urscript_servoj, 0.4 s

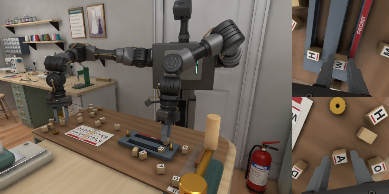R joints 124 77 -134 92 -73 8 -100, 430 -609 45, 9 4 -99, 39 -92 0, 36. L joints 110 -12 -122 79 -54 18 -107, 553 -60 59, 14 -6 -99, -92 35 -15, 23. Torso joints 721. Base. Camera 1190 -14 433, -93 -18 -30, -19 98 -2
servoj([2.1665, 1.3439, -2.3397, 1.5978, -1.2812, 0.1413, -1.7375]) # right
rq_move(171) # right
servoj([1.9191, -0.2096, -2.1375, 1.3816, -0.9429, 0.3065, -1.8635]) # left
rq_move(201) # left
set_torso([0.721])
set_base([0.000, 0.000, 0.0000])

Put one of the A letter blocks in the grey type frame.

servoj([2.1555, 1.3440, -2.3403, 1.5960, -1.2696, 0.1394, -1.7339]) # right
servoj([1.9062, -0.2208, -2.1491, 1.3525, -0.9481, 0.3393, -1.8797]) # left
rq_move(210) # left
set_base([0.000, 0.000, -0.0003])
